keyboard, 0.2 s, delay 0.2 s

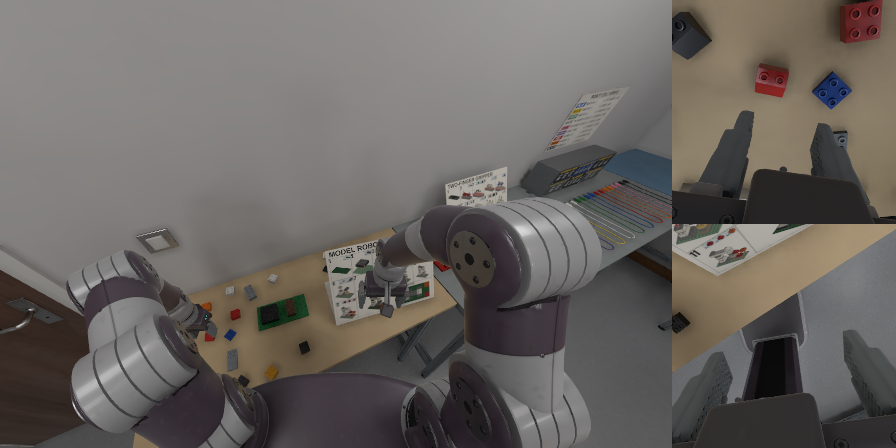R 124 597 303, 0 100 0, 100 0 1, 94. L -437 779 287, 1 100 2, 100 -1 8, 49. Base. Camera 865, 0 69 72, 100 0 0

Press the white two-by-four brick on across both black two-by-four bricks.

L> a43 f9 s20 e2
